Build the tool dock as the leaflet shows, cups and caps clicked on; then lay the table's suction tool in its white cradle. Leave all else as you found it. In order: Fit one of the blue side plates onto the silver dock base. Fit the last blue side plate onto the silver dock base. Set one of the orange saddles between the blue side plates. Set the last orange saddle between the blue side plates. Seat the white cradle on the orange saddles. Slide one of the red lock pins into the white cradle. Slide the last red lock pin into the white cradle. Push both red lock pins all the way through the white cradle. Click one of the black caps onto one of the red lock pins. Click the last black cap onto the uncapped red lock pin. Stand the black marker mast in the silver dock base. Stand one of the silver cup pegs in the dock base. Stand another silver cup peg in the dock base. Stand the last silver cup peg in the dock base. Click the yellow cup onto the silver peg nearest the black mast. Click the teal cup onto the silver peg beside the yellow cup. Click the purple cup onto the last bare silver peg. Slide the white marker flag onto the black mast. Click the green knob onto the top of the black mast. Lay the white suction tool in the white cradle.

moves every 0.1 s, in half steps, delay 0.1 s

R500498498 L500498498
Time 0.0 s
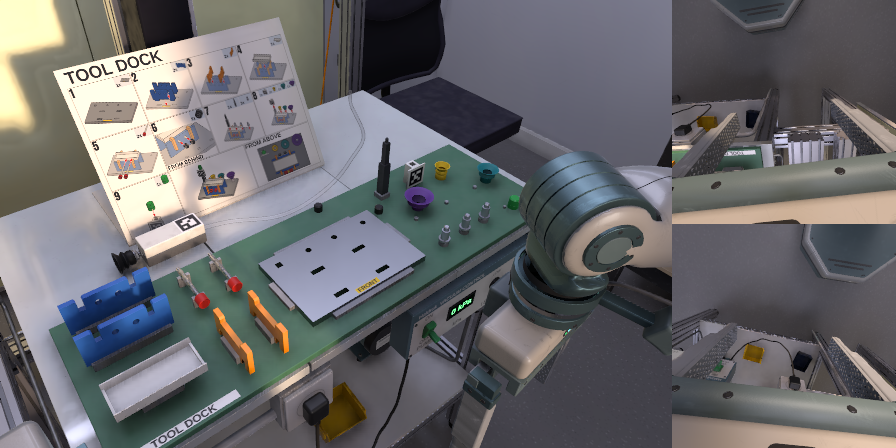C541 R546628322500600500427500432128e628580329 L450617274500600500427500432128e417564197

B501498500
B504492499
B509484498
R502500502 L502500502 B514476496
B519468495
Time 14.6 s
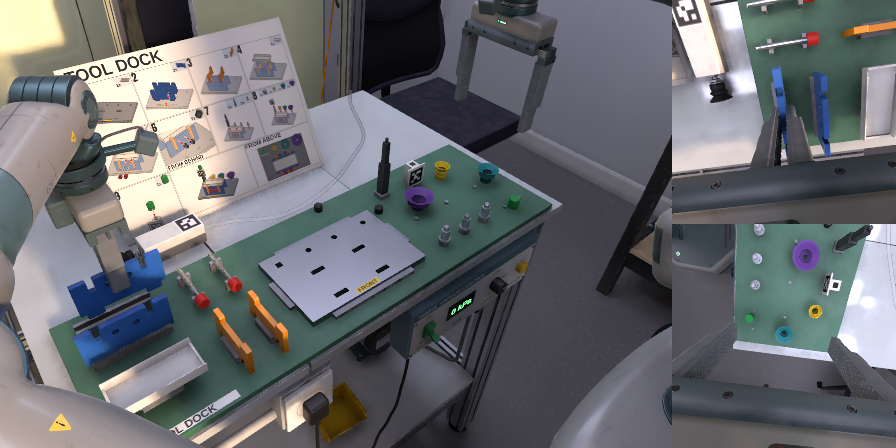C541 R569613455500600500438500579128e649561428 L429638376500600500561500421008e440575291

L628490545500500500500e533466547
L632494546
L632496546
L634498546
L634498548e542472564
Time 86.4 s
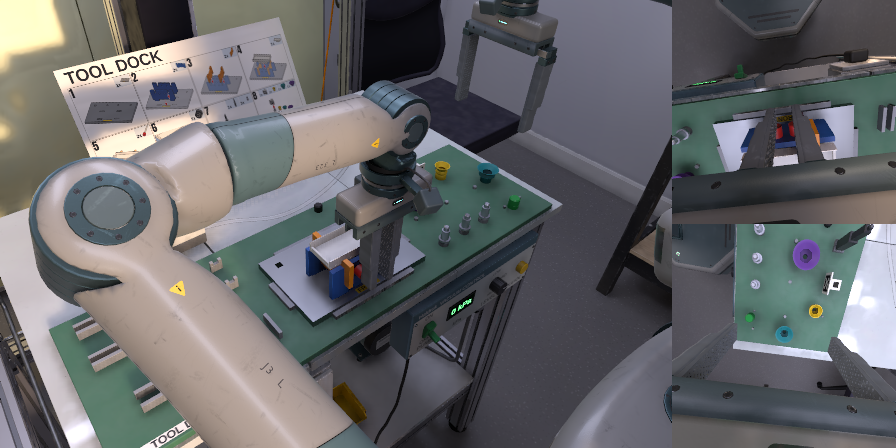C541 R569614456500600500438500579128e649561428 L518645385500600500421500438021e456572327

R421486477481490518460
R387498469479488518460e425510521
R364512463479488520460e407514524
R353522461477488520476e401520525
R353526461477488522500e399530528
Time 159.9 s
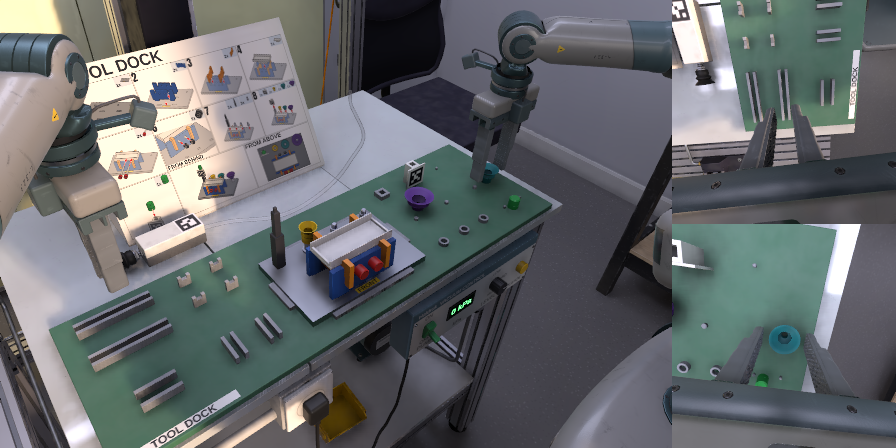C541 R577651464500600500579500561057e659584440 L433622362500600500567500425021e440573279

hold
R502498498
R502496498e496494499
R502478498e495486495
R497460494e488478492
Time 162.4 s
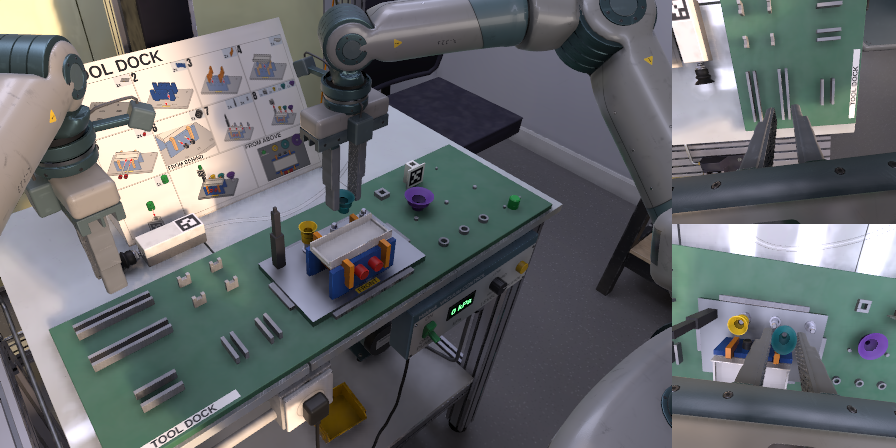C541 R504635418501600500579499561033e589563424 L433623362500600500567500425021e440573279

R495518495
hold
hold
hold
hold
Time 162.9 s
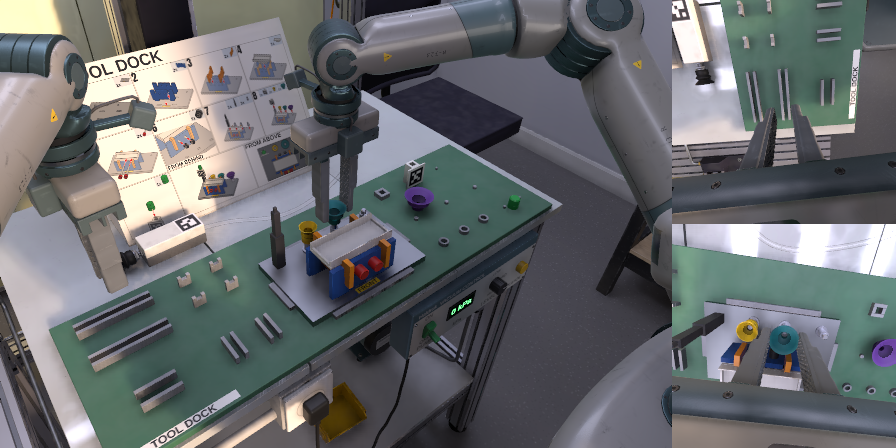C541 R501639416500600500579500561038e587565424 L433623362500600500567500425021e440573279

R504498499500500500490
hold
hold
R504498501
R506498501
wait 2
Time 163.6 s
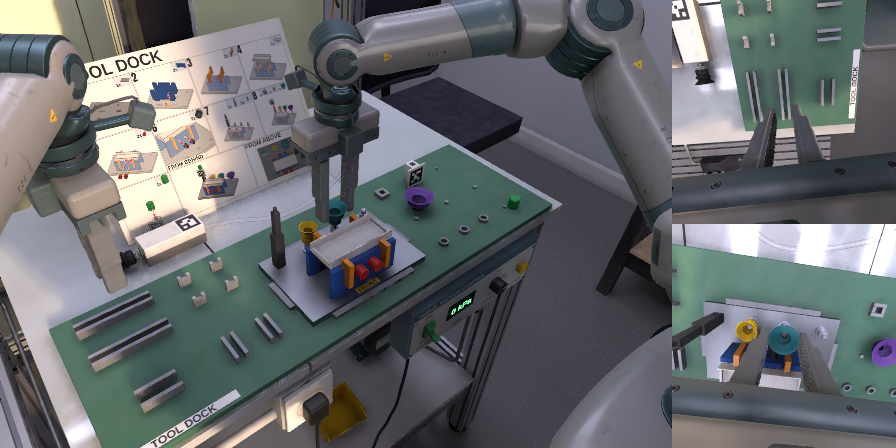C541 R502639416500600500579500561039e587565424 L433623362500600500567500425021e440573279

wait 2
R502500500
R502504502
R502508502
R502510500
R502512500
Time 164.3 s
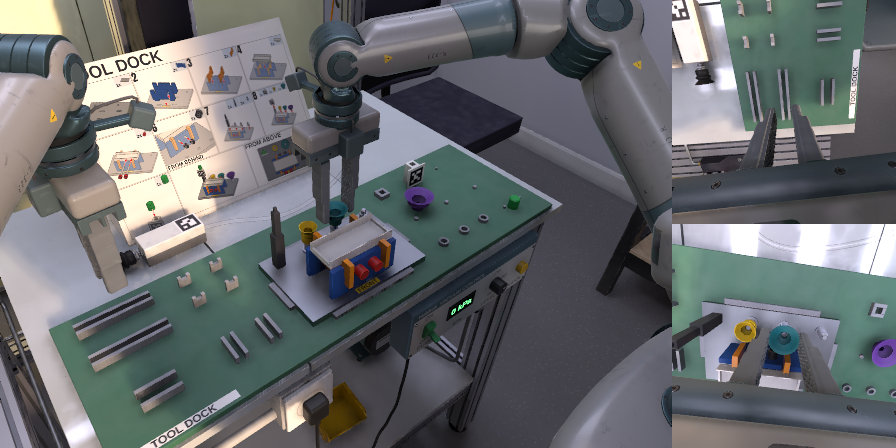C541 R502640416500600500579500561040e587565424 L433623362500600500567500425021e440573279

R502512500
R502512500
R504514499
R504518501
R502514502
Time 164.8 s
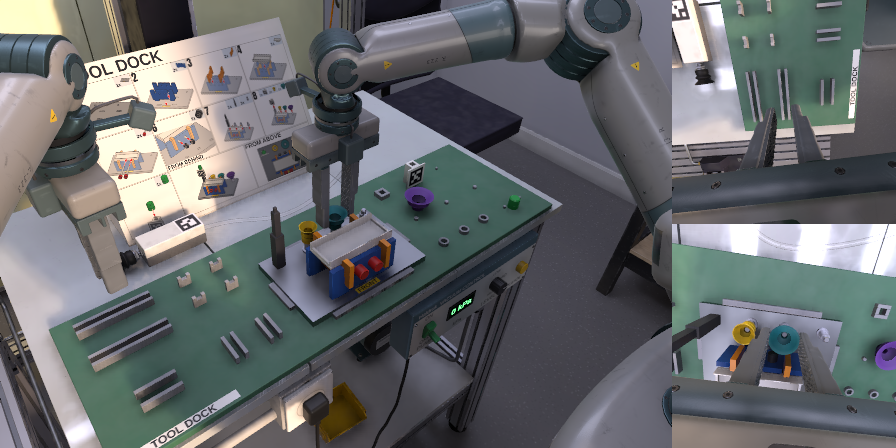C541 R502642416500600500579500561040e587566425 L433623362500600500567500425021e440573279

R504518501
R504522501
hold
R504522501
hold
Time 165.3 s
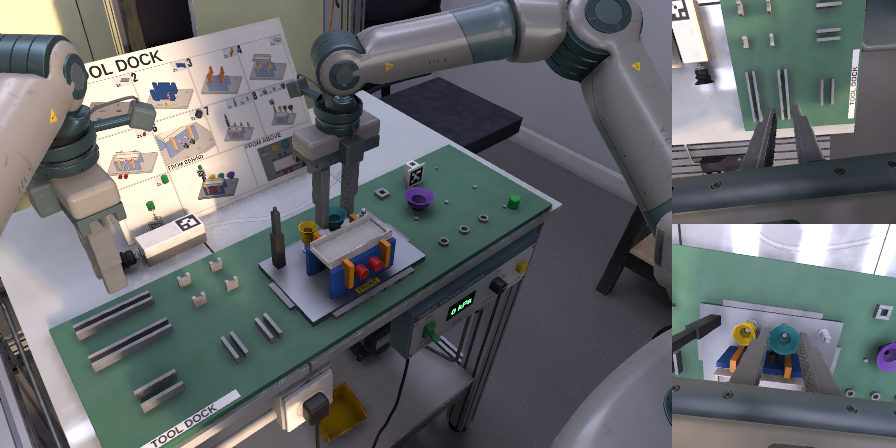C541 R502642416499600500579501561040e587566425 L433622362500600500567500425021e440573279

R502500502500500500500
hold
hold
hold
R504500501502500500500
hold
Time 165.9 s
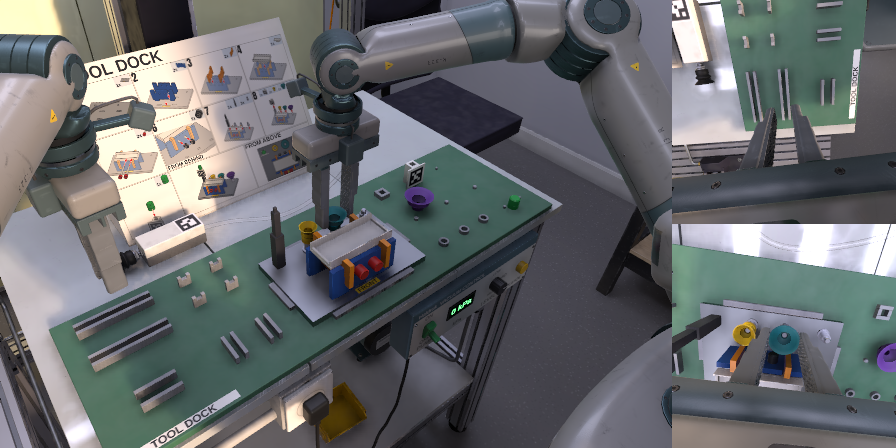C541 R502642416499600499579501561040e587567425 L433623362500600500567500425021e440573279

R504500501502500498510
hold
hold
hold
hold
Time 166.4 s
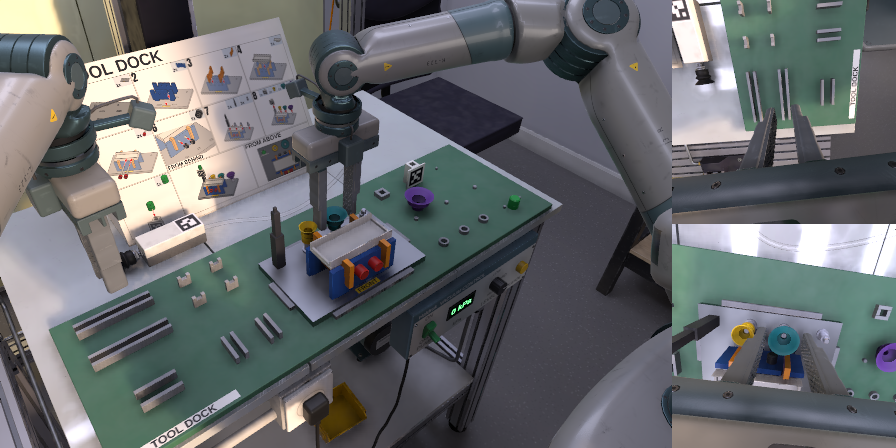C541 R502643417500600500579500561050e587566425 L433623362500600500567500425021e440573279

R504484499
R506466499500502500500
R527458514500510500500
R559462534500520500520
R591478555500526500500
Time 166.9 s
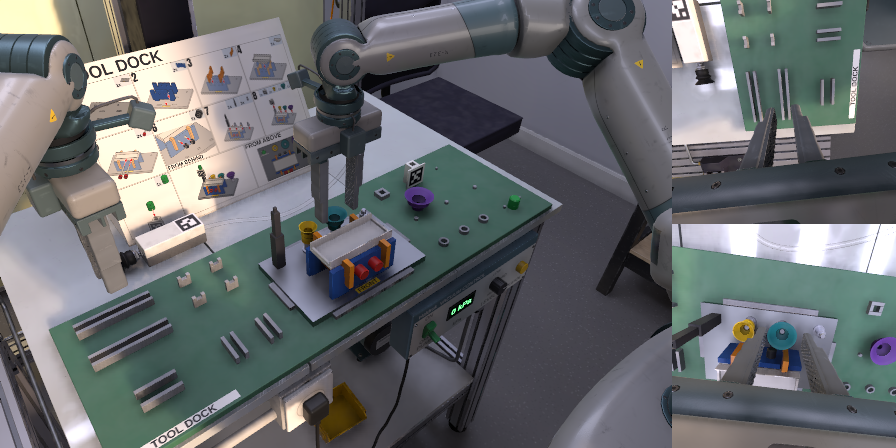C541 R503638417500600500581500559050e588565424 L433623362500600500567500425021e440573279

R609494568500526500500
R618506573500524500500e610500538
R621514574500522500500e612506535
R616518569500522500500
R609522566500520500500
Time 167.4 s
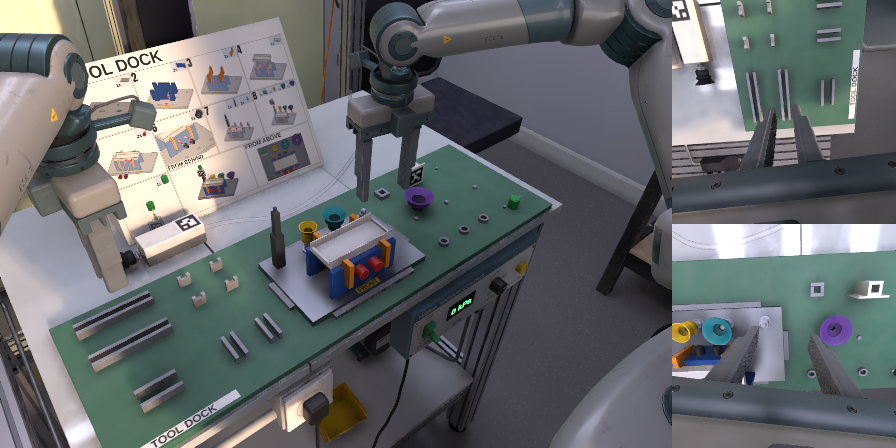C541 R525638431500600500589500545070e608563430 L433622362500600500567500425021e440573279

R593524557500520500500
R575528544500520498500
R550528528500516498500
R527526514500512498500
R513518506
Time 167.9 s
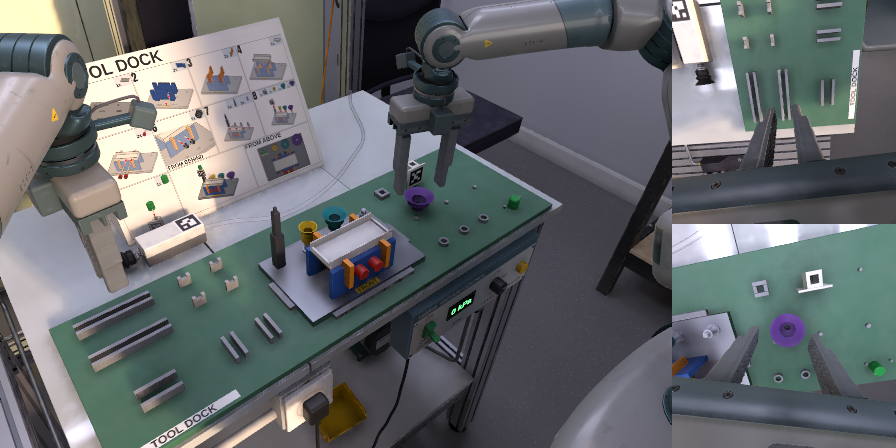C541 R540643440500600500595500533070e625567435 L433622362500600500567500425021e440573279

hold
R502504500
hold
hold
hold
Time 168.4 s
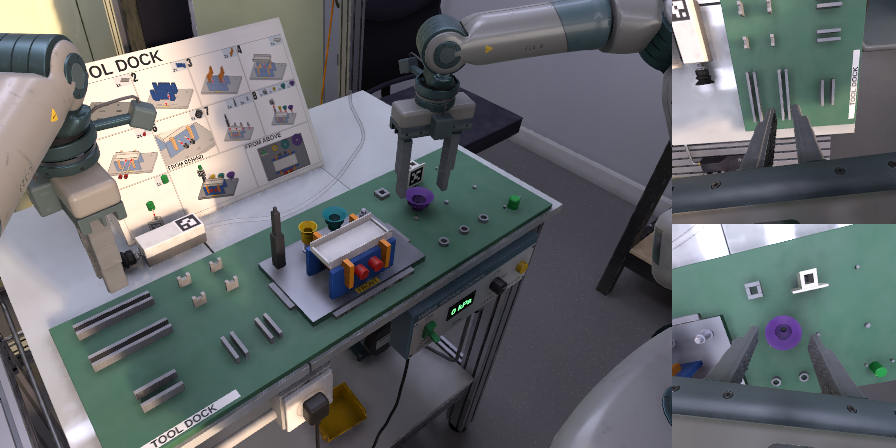C541 R541645441500600500595500531070e626568436 L433622362500600500567500425021e440573279

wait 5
R500512500
R500526500
R500532500
R500528500
hold
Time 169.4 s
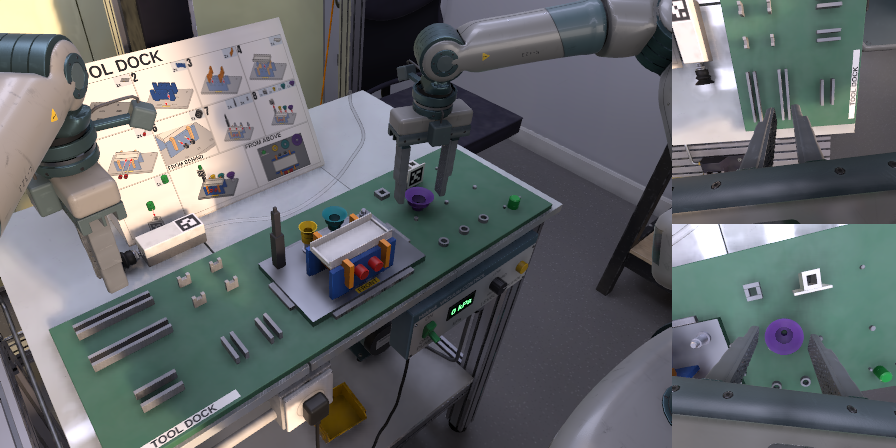C541 R540649441500600500595500531070e625569437 L433623362500600500567500425021e440573279

hold
R502502500
hold
R502500500500500500474
hold
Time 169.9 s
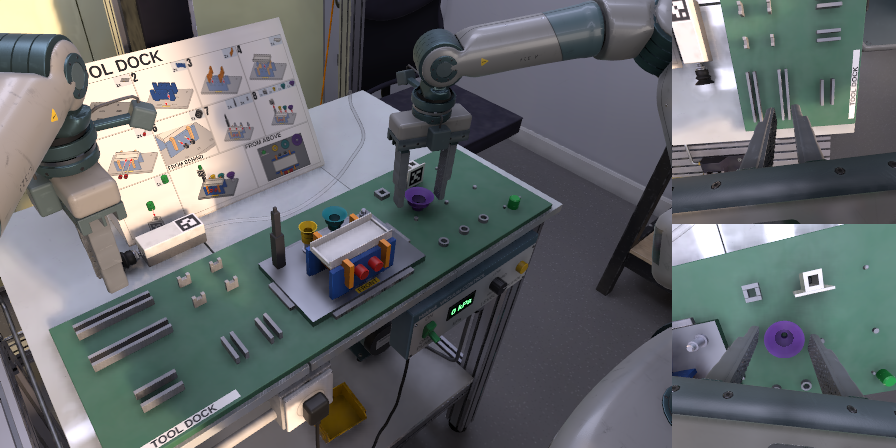C541 R540651441500600500595500531070e625570437 L433622362500600500567500425021e440573279

hold
hold
R502488498
R502468498e498484490
R488448492500508502500
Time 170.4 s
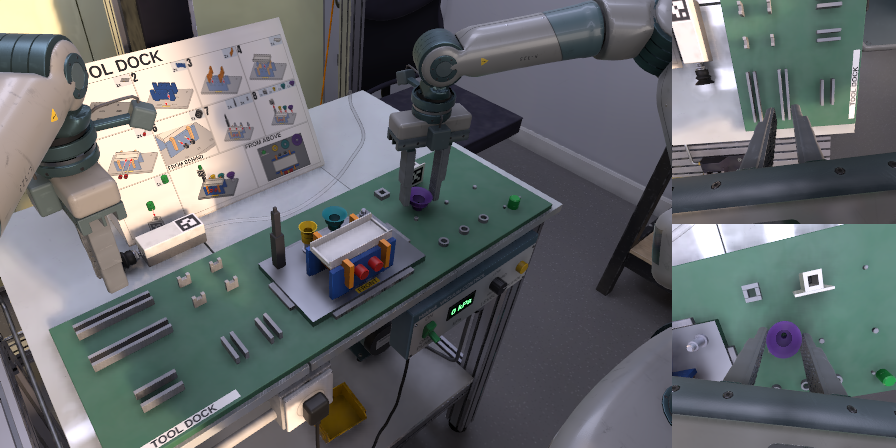C541 R540650441500600500595500531047e625570437 L433623362500600500567500425021e440573279

R466436480500520502496
R439434462500530500500
R412440446500532500500
R396450437500530500496
R391462434500530500509
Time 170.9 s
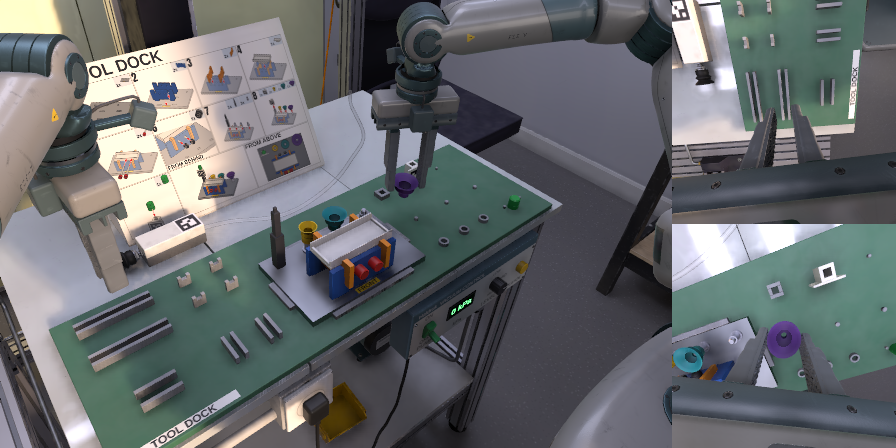C541 R530639435500600500599500516045e617563432 L433622362500600500567500425021e440573279

R407478443500528500490
R432498459500528502500e427488466
R461512474500522502500
R484520489
R495516495
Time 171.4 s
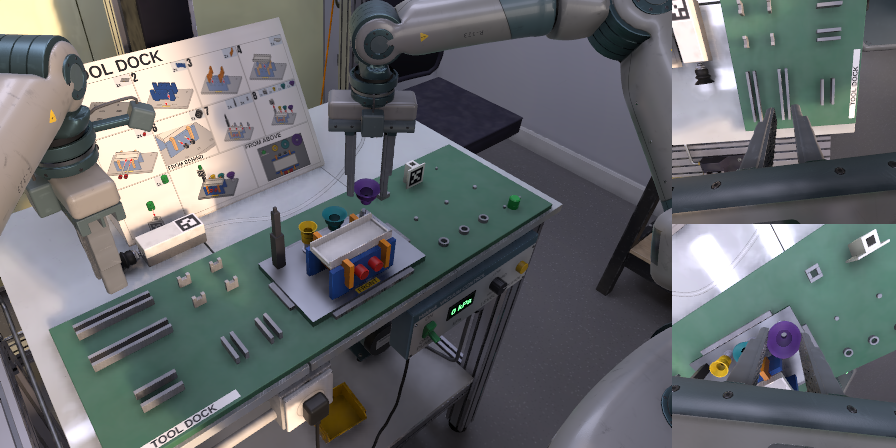C541 R515636426501600500600499498043e600559424 L433623362500600500567500425021e440573279

hold
R502504500500502502497
hold
hold
R504498499500500500500
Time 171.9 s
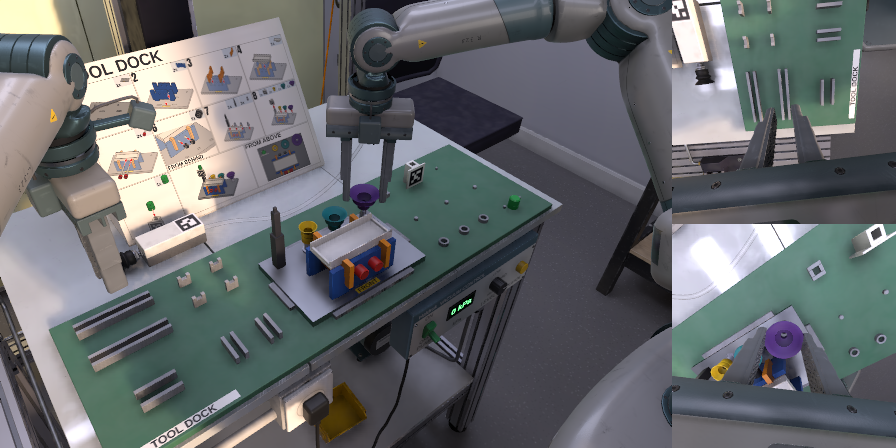C541 R514639426500600500600500496050e599559424 L433623362500600500567500425021e440573279

R502498500500500500490
R502498500500500500490
hold
R504502499
R504508499
R504512501
R504512501
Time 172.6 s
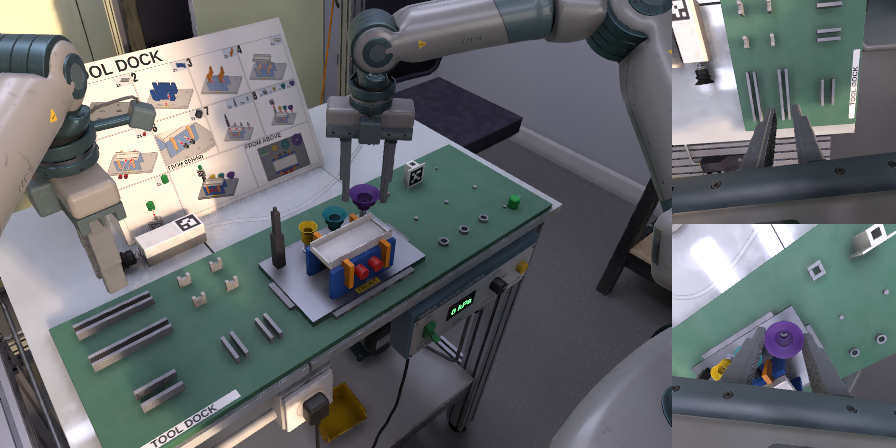C541 R514639426500600500600500496051e599559424 L433623362500600500567500425021e440573279

R502512500
R502512500
R504512499
R504514499
R504514499
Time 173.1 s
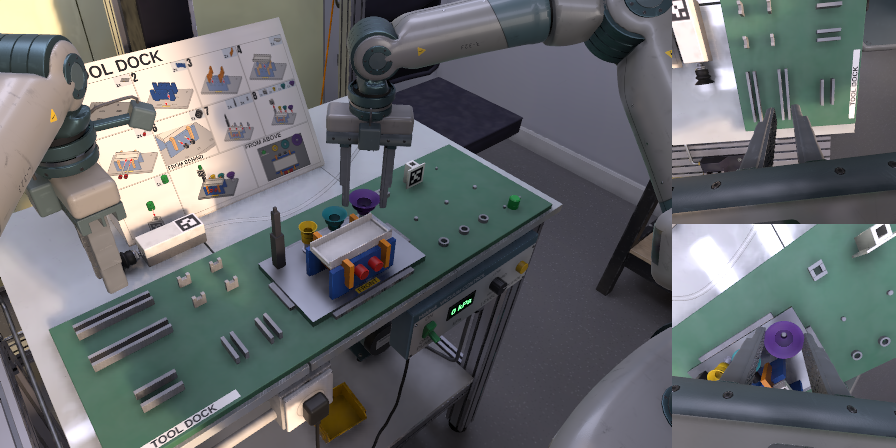C541 R514642426500600500600500496052e599560425 L433623362500600500567500425021e440573279

R502516500
R502520500
R502524500
hold
hold
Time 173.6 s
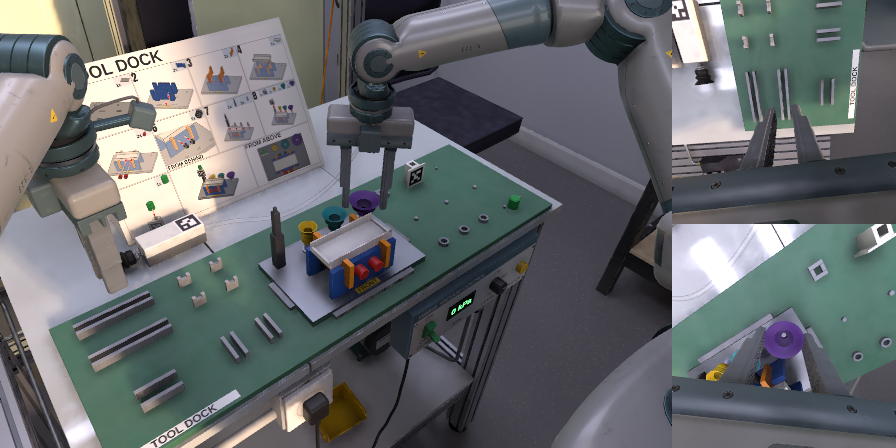C541 R514642426500600501600500496052e599560425 L433622362500600500567500425021e440573279

R502500502500500500500
hold
hold
R502500500
hold
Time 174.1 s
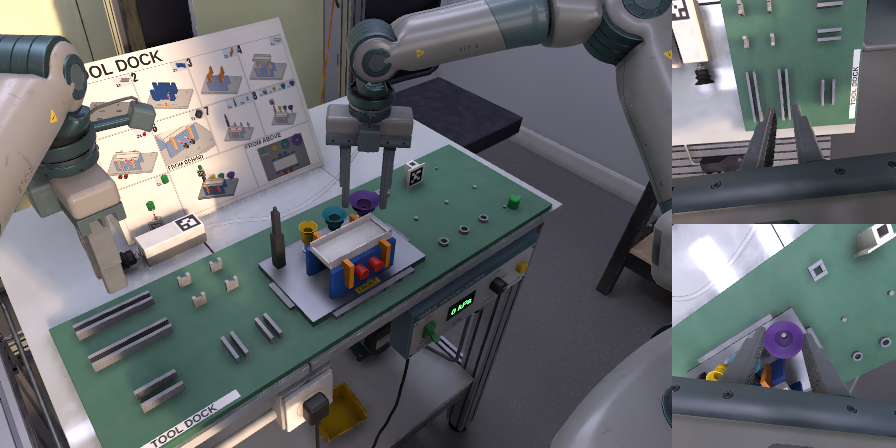C541 R514642426500600500600500496052e599561425 L433623362500600500567500425021e440573279

hold
R502500500500500500510
R502500500498500500500
hold
R504488499498498500500
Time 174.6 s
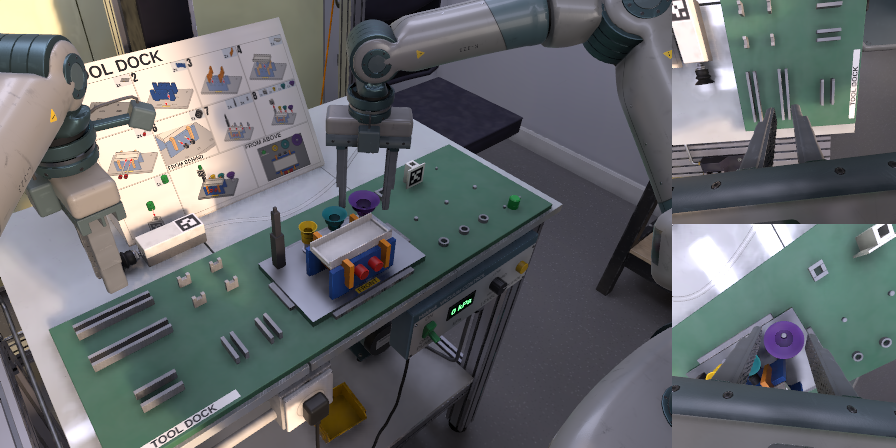C541 R514642426500600500600500496062e599560425 L433623362500600500567500425021e440573279

R504470499500496500500
R509460507500488500500
R518458519500474500474
R534468545500464500500
R551478572500456502500
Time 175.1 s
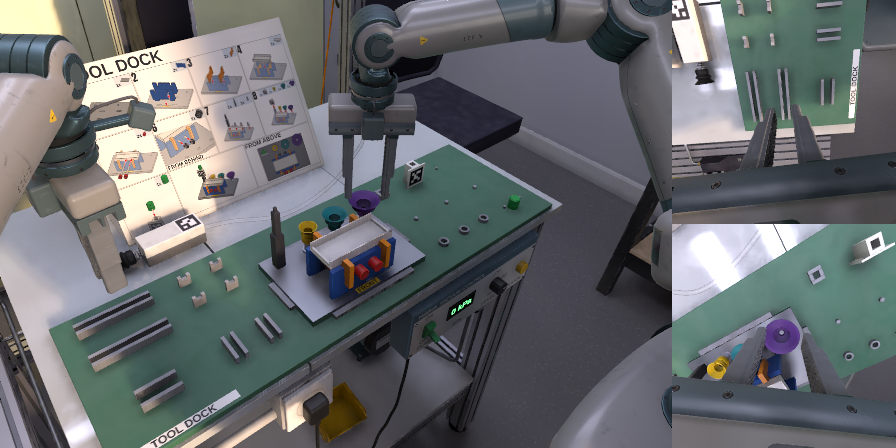C541 R515637428500600500600500504037e600560425 L433622362500600500567500425021e440573279

R565490592500454500500
R573498603500454500500
R575504607500456500500e560540544
R578510610500458500500e560540540
R573514603500458500500
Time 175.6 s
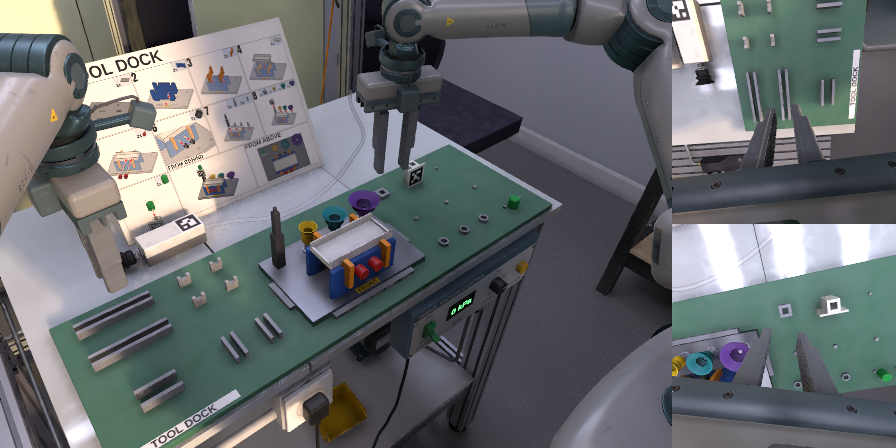C541 R528636446500600499594500535036e612566433 L433622362500600500567500425021e440573279

R564516590502460500500
R548518567502462500500
R532518541502468500500
R518518521502476500500
R508518509500484500500
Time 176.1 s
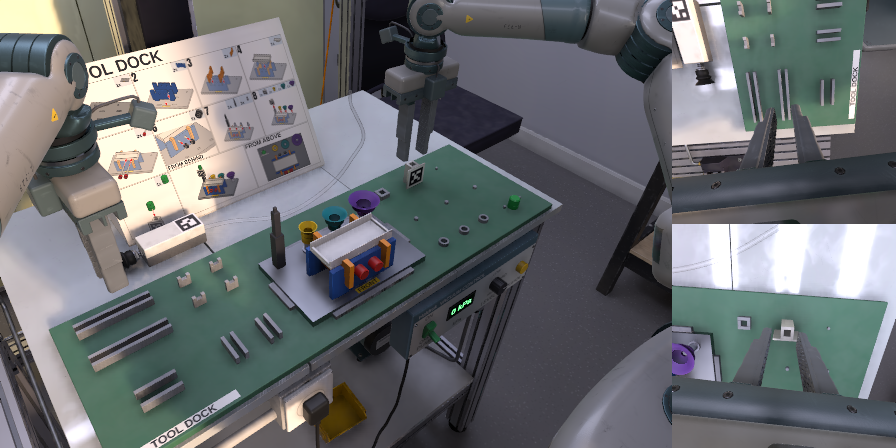C541 R538639461500600500582500557036e621573439 L433622362500600500567500425021e440573278

R504514501
R502508500
hold
R502500500
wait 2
R502512500
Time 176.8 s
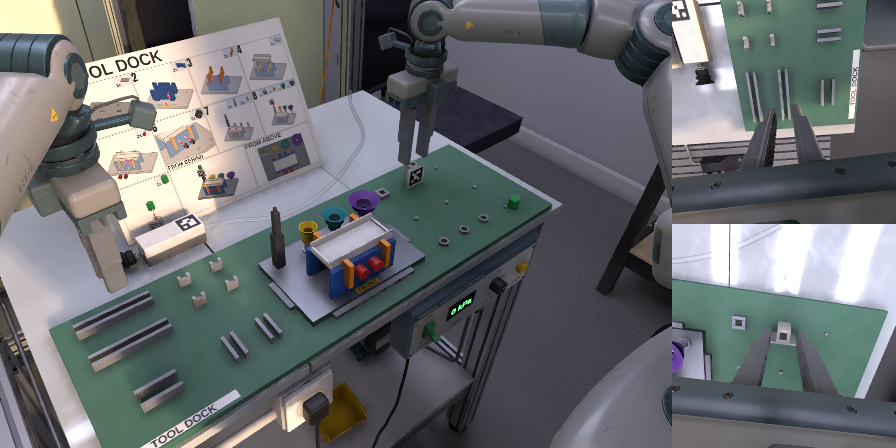C541 R539642462500600499579500562036e622575440 L433622362500600500567500425021e440573278

R500526500
R500538500
R500540500
R500534498
R502526498
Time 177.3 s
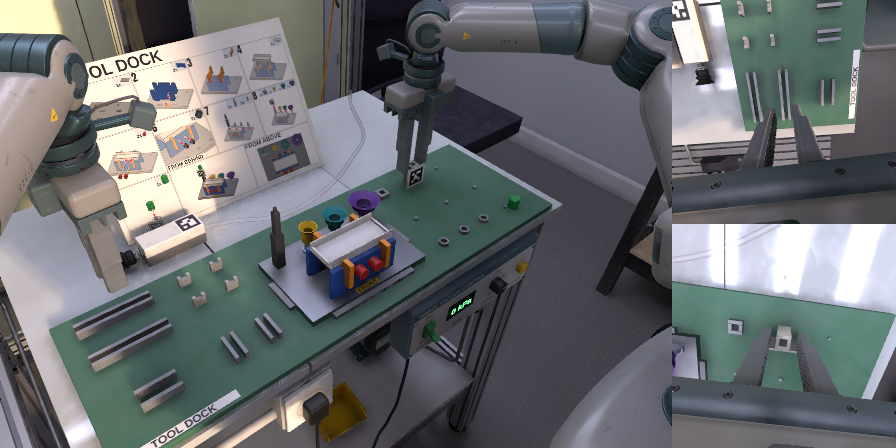C541 R539647462500600499579500562036e622577441 L433622362500600500567500425021e440573278

R502514500
hold
R502502500
hold
R502500498502500500464
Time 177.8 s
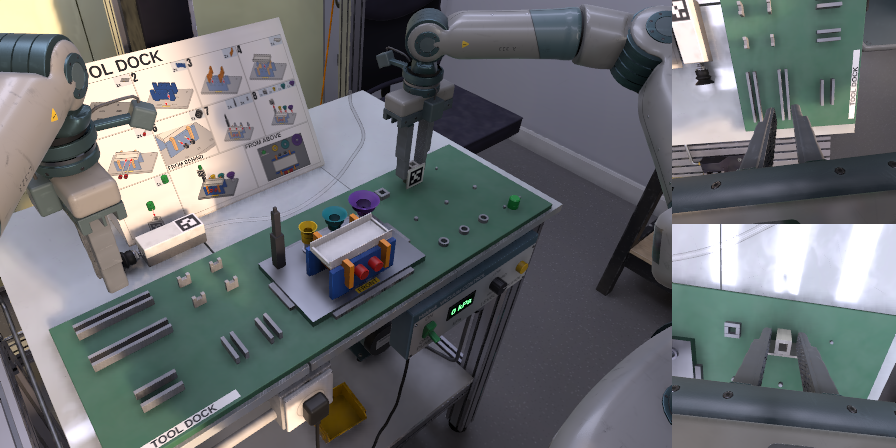C541 R539650462500600499579500562036e622579442 L433622362500600500567500425021e440573278

hold
hold
hold
R502486500
R502468500
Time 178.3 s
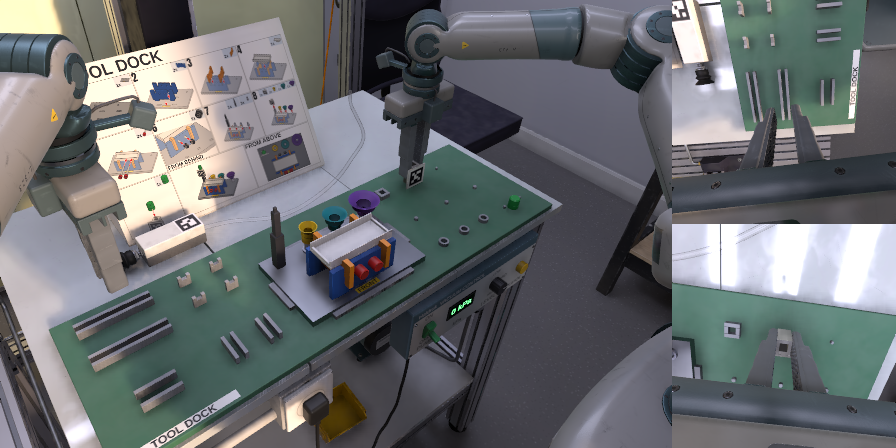C541 R539650462500600500579500562019e622578442 L433622362500600500567500425021e440573278

R492446489
R474428470e470466477
R452424445e450458470
R432430423e431456463
R419438410e420460461
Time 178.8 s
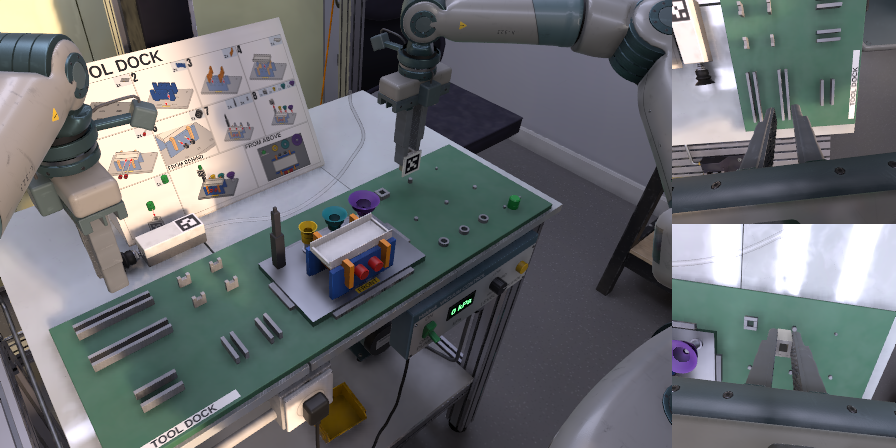C541 R534639457500600500579500562019e619574439 L433622362500600500567500425021e440573278

R412446404e414464458
R410448400e411468455
R410450400e408470451
R409450398e408474447
R409450398e405476443
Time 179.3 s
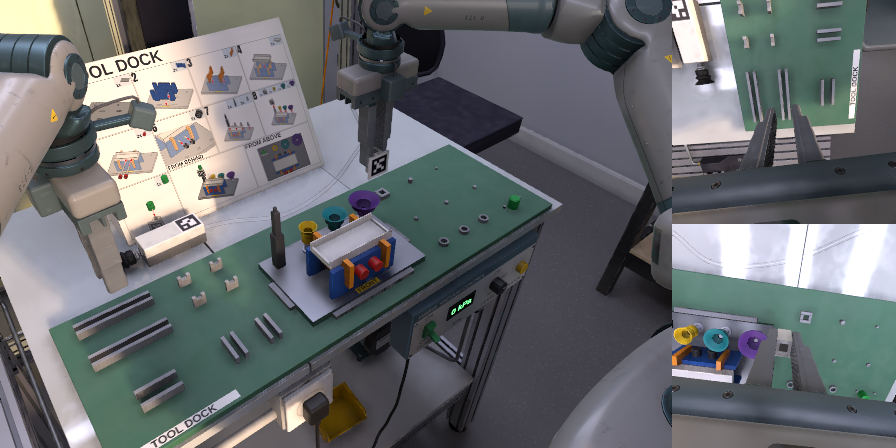C541 R516629439501600501579499562019e603566431 L433623362500600500567500425021e440573279

R409452398e404480440
R410452400e404482436
R410452400e403486430
R410450400e401490424
R412452402e401496420
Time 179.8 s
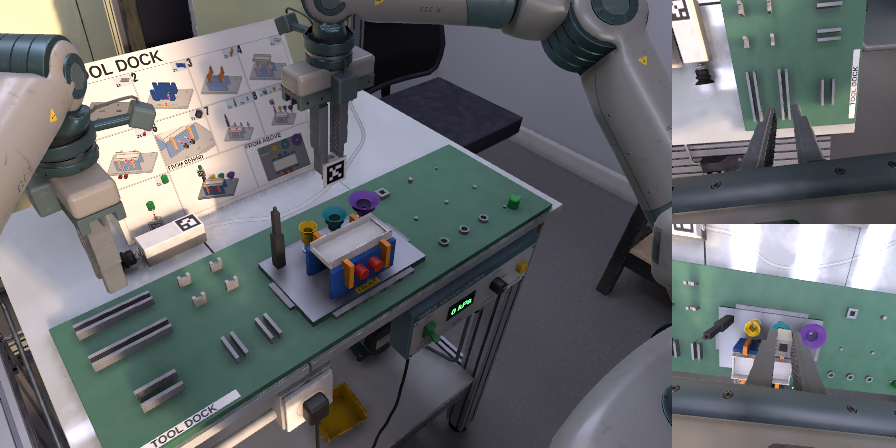C541 R497619419501600500579499562019e584561419 L433623362500600500567500425021e440572278

R416458405e405502419
R424472414e414508426
R439488429e429514441
R457504451e451516462
R477516472
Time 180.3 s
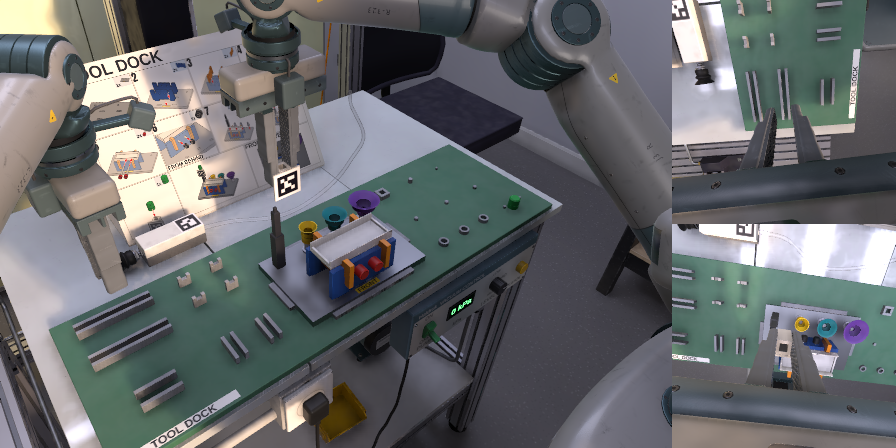C541 R481613402501600500579499562019e566560404 L433623362500600500567500425021e440572279

R492518487
hold
hold
R504500499
hold
hold
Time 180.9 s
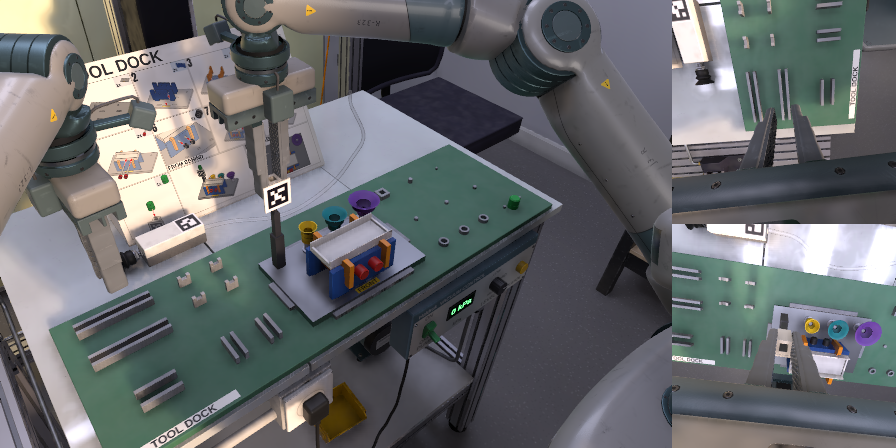C541 R479616400500600500579500562019e564561402 L433623362500600500567500425021e440572279

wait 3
R504498501
hold
hold
R504502499
R504506499
R504510499
R504512499
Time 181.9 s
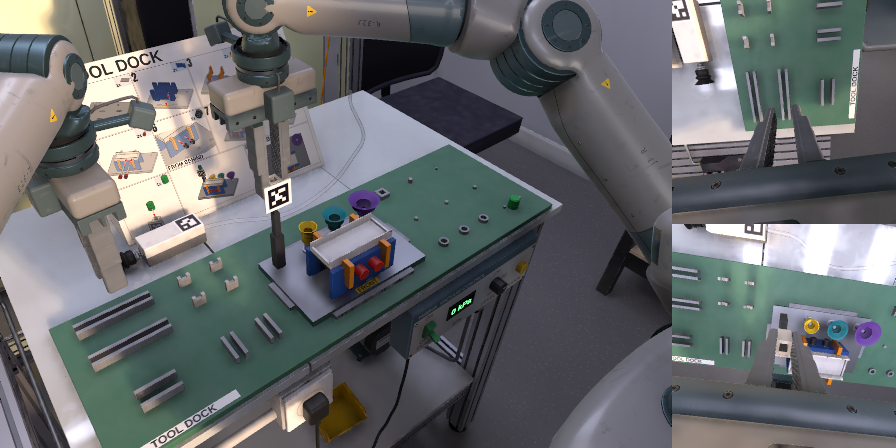C541 R479616400500600500579500562019e564561402 L433623362500600500567500425021e440572279

R504512499
R504512499
R504514499
R504514499
R504514499
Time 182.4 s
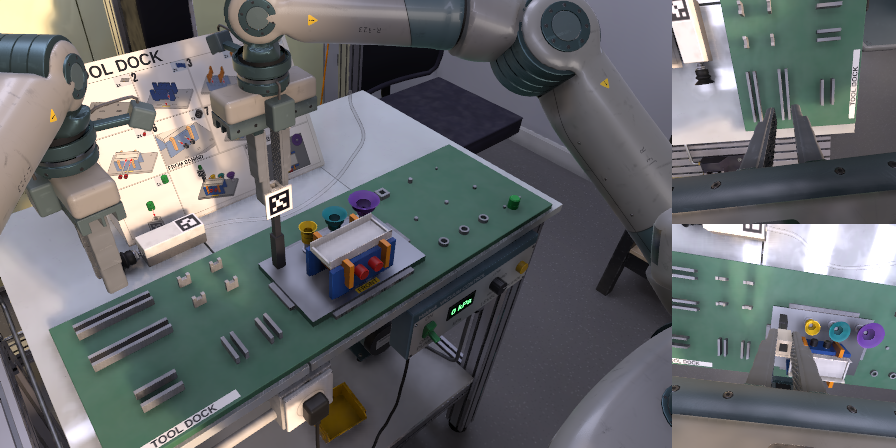C541 R479619400500600500579500562019e564562403 L433623362500600500567500425021e440572279

R502514500
R502514500
R502514500
R504514499
R504514499
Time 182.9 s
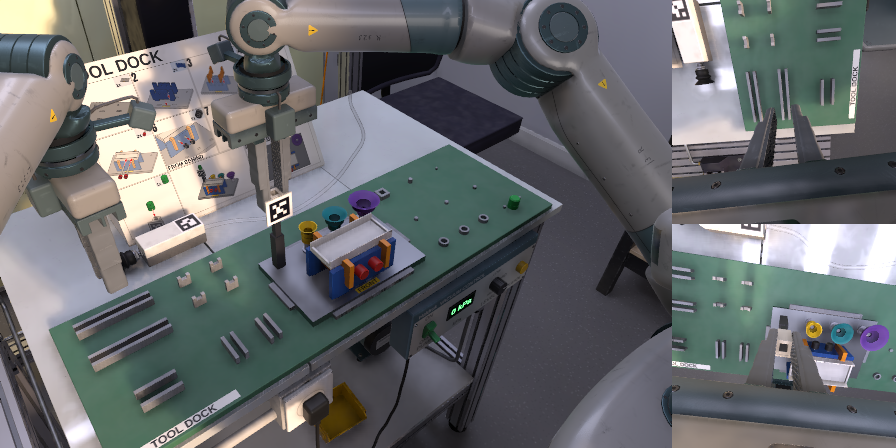C541 R479622400500600500579500562019e564563405 L433623362500600500567500425021e440572279

R504514501
R504514499
R502514500
R502512500
R502512500
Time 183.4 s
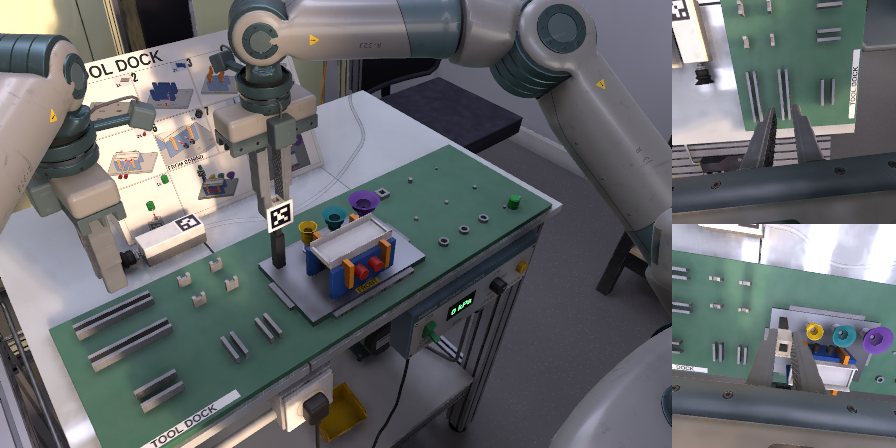C541 R479626400500600500579500562019e565564406 L433623362500600500567500425021e440572279

R504512499
R504514499
R504514499
R504514499
R502514500
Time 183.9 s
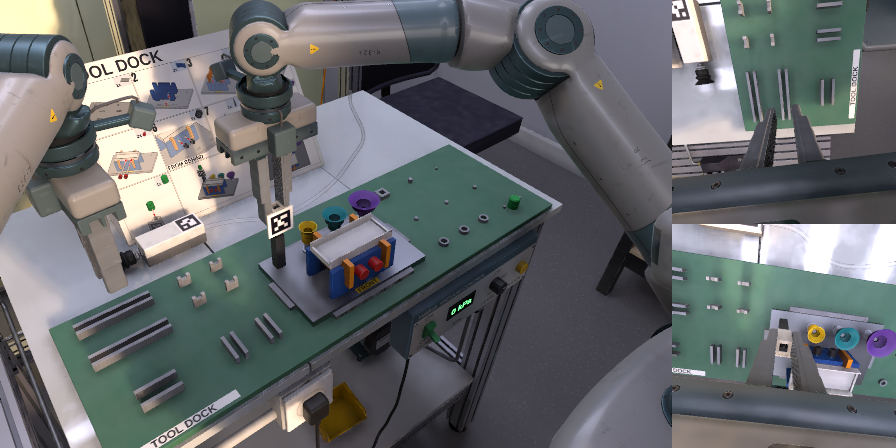C541 R479629400500600500579500562019e565565407 L433623362500600500567500425021e440572279

R502512500
hold
R504502499
hold
hold
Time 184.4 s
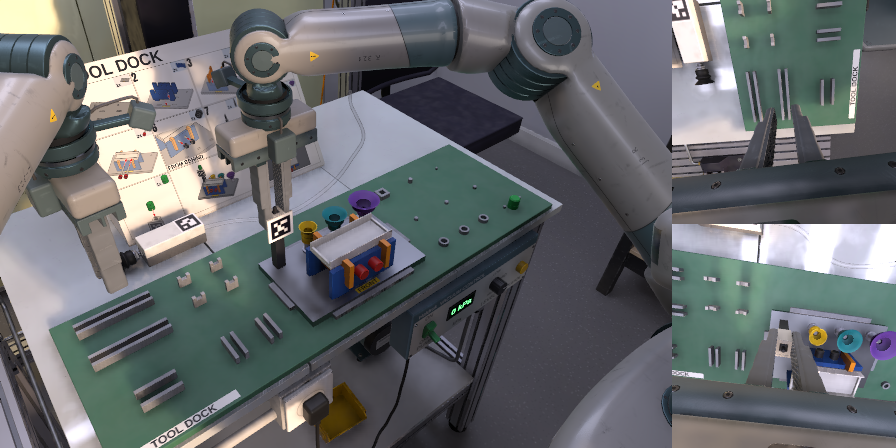C541 R479631400500600500579500562019e565565408 L433623362500600500567500425021e440572279

R504500499500500500514
hold
hold
hold
R502494500
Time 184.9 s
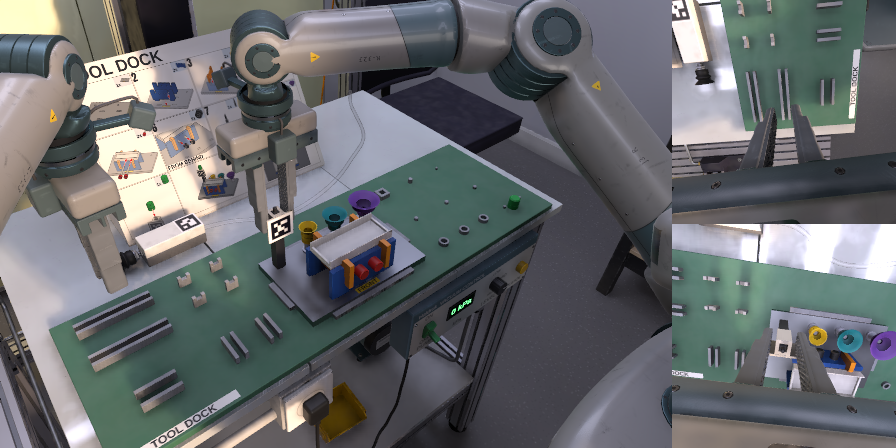C541 R479631400500600500579500562033e565565408 L433623362500600500567500425021e440573279

R502476500
R506454501
R521434506
R543426515
R576446529
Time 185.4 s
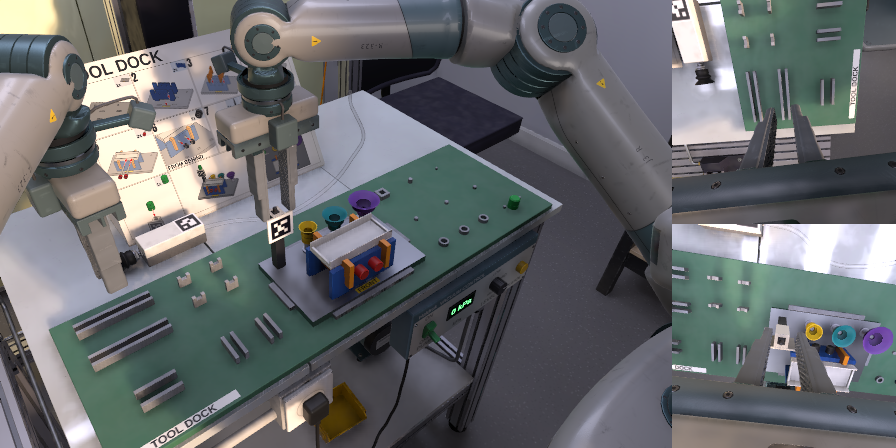C541 R481624401500600500579500562033e565564407 L433623362500600500567500425021e440572279

R607474544500500500503e600468552
R627504553e619474567
R637520555e628484571
R639528553e630494569
R639530553e631502565
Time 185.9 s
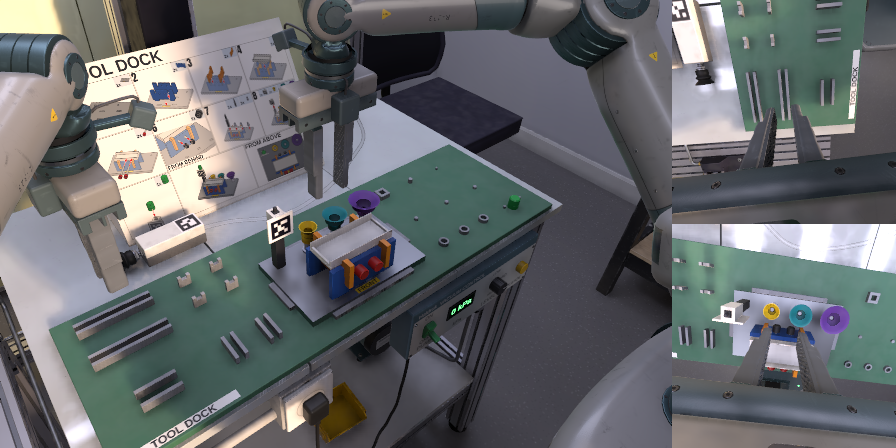C541 R502622410500600501579500562036e585557416 L433622362500600500567500425021e440572279

R639532553
R639532555
R639532555
R639532555
R639532555e632530538
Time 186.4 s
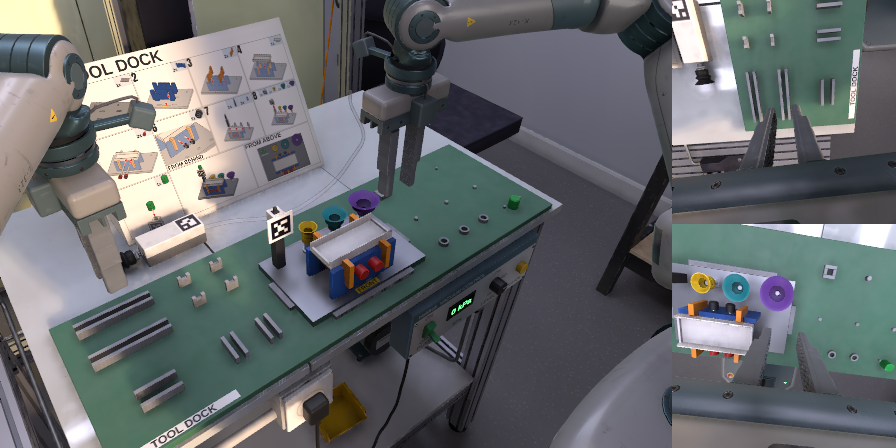C541 R529628420500600500579500562036e611559427 L433623362500600500567500425021e440573279

R639532553e633534532
R637532553e632540526
R637532553e632548524
R637532553e631554518
R637532553e630558514
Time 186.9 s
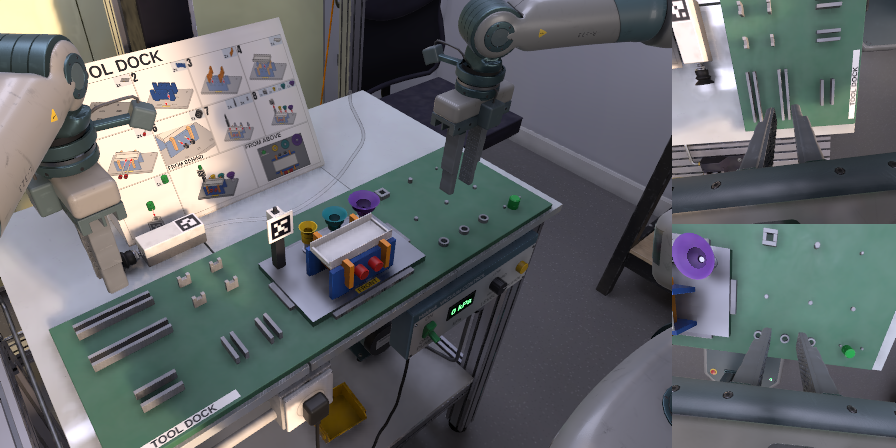C541 R556635431499600500579500562036e639566433 L433622362500600500567500425021e440573279

R633534552e625564509
R626536549e616566504
R609538544e599562499
R589538533
R558536520
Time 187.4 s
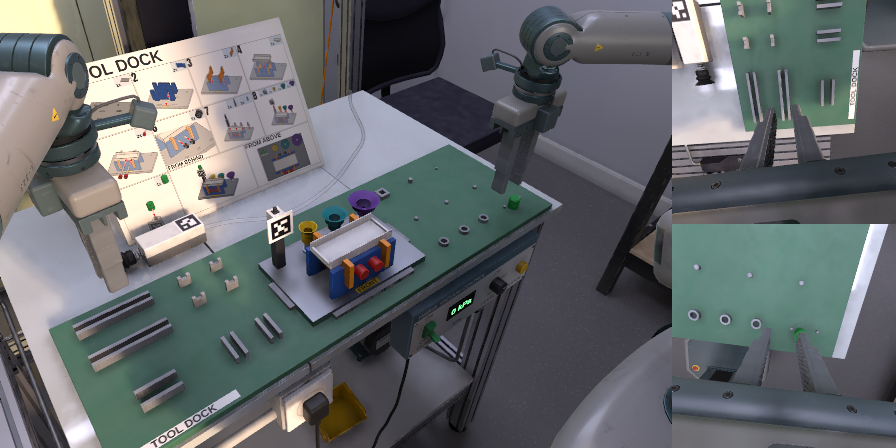C541 R580642441499600500579500562036e664578435 L433622362500600500567500425021e440573279

R532530511
R513520504
R504510499500500500500
hold
hold
